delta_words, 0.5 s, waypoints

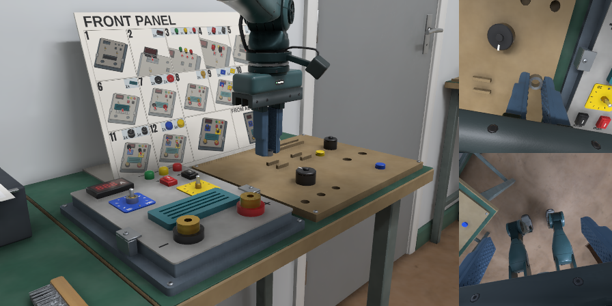R 527 -1 836, 0 100 0, 99 0 15, 110. L 60 203 677, 1 100 0, -77 0 -64, 17. Base. Camera 269, 0 30 95, 100 1 0

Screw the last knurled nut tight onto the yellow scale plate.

R right 0 L left 89 up 2 near 49 ccw 20 close 17 B501500500
